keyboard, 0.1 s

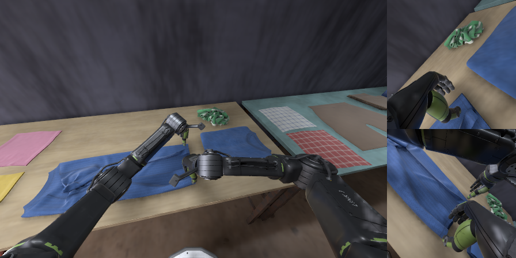R -14 503 293, 0 100 0, -45 0 89, 42, tips 15 19 124, 21 75 125, 4 75 125, -12 76 122, -28 78 109. L -46 509 509, 0 100 -1, -7 -1 -100, 42, tips 15 -18 124, 21 -75 125, 4 -75 125, -13 -76 121, -28 -77 109. Base. Head 0 40. Camera 1371, 0 65 76, 100 0 0

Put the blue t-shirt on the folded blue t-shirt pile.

R> f4 x1 L> f3 x1
